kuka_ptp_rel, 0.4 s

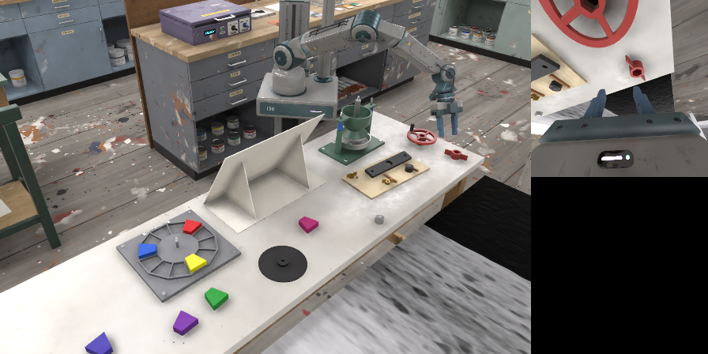R joints -57 58 32 75 -66 52 -91, 321 646 105, 43 19 -88, -43 90 -2, 50. Torso joints 541. Base. Camera 1891 158 952, -81 -12 -58, -14 99 0

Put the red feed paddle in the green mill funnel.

PTP_REL {A1 -3.09, A2 7.21, A3 -0.73, A4 -10.29, A5 -1.93, A6 -1.25, A7 -6.09}
